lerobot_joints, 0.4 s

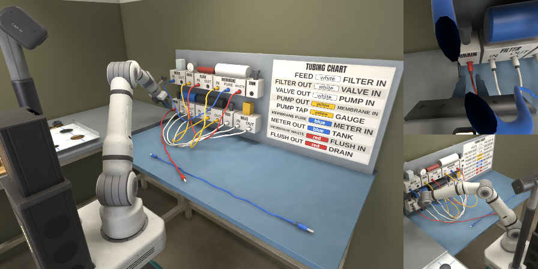R joints -42 30 79 -34 47 62, 641 394 115, 61 -1 -80, -4 -100 -1, 22. Torso joints 281. Camera -255 -664 531, 68 61 -40, 66 -75 -2
{"j1.pos": -41.7, "j2.pos": 30.3, "j3.pos": 78.6, "j4.pos": -34.1, "j5.pos": 47.4, "j6.pos": 62.3, "grip.pos": 20, "t1.pos": 280.5}

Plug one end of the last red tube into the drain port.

{"j1.pos": -49.6, "j2.pos": 21.6, "j3.pos": 88.5, "j4.pos": -39.1, "j5.pos": 56.3, "j6.pos": 79.6, "grip.pos": 20, "t1.pos": 280.5}
